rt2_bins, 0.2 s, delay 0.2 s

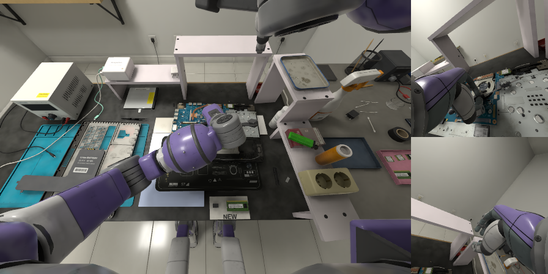R 482 -124 337, 38 -16 -91, 84 -34 42, 24, tips 15 28 124, 24 67 125, 6 66 125, -10 40 66. L 475 -40 29, 21 -3 -98, -90 -40 -18, 0, tips 18 -39 106, 18 -57 108, 6 -45 62, -10 -44 55. Base. Head 0 63. Camera 165 0 500, 45 0 -89, 0 -100 0

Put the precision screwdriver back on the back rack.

0 128 128 128 128 128 128 192 128 128 128 128 128 128 128 128 128 128 128 128 128 128 128 128 128 128 254 128 128 128 128 128 128 128 128 128 128 128 128 128 128 128 128 128
